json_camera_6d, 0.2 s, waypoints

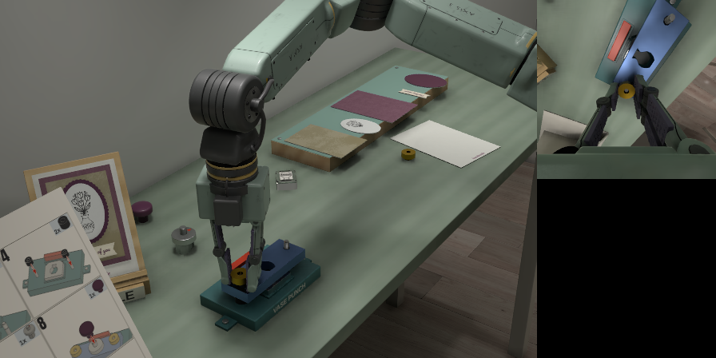R -38 122 1006, 4 87 48, 99 4 -16, 24. Base. Camera 660, -4 -87 -48
{"arm": {"position": [-0.038, 0.122, 1.006], "rotation": [0.158, -0.485, 0.860, 0.987, 0.040, -0.158], "gripper": 0.024}, "base": [0.000, 0.000, 0.000]}

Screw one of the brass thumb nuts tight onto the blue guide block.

{"arm": {"position": [-0.038, 0.122, 1.006], "rotation": [0.157, -0.485, 0.860, 0.987, 0.039, -0.158], "gripper": 0.034}, "base": [0.000, 0.000, 0.000]}
